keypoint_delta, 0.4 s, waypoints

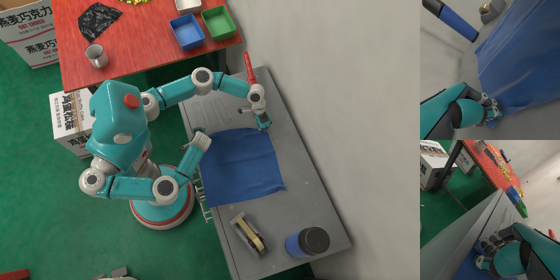R -100 1098 470, 0 100 -1, -17 1 99, 10, tips 10 17 83, 14 36 83, 2 36 83, -8 36 80, -19 37 72. L 151 1096 506, 1 100 -1, -43 2 90, 0, tips 10 -25 84, 14 -31 82, 2 -29 83, -8 -29 81, -18 -31 72. Camera 1908, -4 92 39, 100 5 0

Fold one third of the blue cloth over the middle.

R500504498497500513500499496t500501500i500492498m500492500r500492500l501494500 L500501500498500504502500496t503472487i497513494m502506497r500500500l500500500
